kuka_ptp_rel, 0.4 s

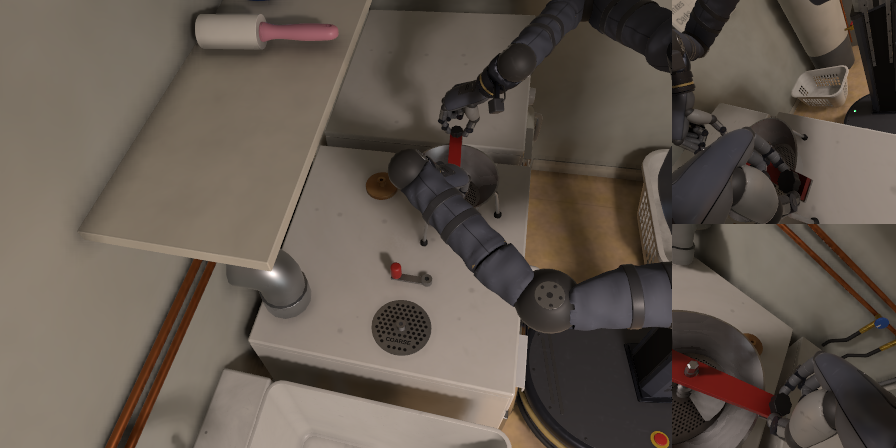R joints 63 68 -64 127 48 -86 72, 490 -291 1019, -1 -1 -100, 96 -27 -1, 12, tips 16 29 124, 15 67 125, 6 45 62, -10 42 56, -22 42 51. L joints 79 4 -74 59 109 -92 -80, 515 -67 1020, 1 0 -100, 71 70 1, 13, tips 15 -27 124, 15 -65 125, 7 -45 63, -11 -42 56, -22 -42 51. Torso joints 737. Base. Camera 591 599 1915, 15 -57 -81, -99 -7 -13

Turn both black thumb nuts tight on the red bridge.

R: PTP_REL {A1 -1.31, A2 7.28, A3 1.36, A4 -8.49, A5 26.35, A6 25.29, A7 -52.93}
R: GRIP(20.0)
R: SET_thumb({thumb_x 0.3, thumb_y -5.0, thumb_z -0.1})
R: SET_index({index_x -0.3, index_y 4.5, index_z 0.2})
L: PTP_REL {A1 -1.00, A2 12.25, A3 -3.30, A4 22.72, A5 -13.52, A6 23.86, A7 46.17}
L: GRIP(21.7)
L: SET_thumb({thumb_x 0.7, thumb_y 6.8, thumb_z 0.2})
L: SET_index({index_x 0.6, index_y -7.2, index_z 0.3})
L: SET_middle({middle_x 0.0, middle_y 0.3, middle_z 5.4})
L: SET_ring({ring_x 1.2, ring_y 2.3, ring_z 3.3})
L: SET_little({little_x -0.7, little_y -0.8, little_z 2.4})
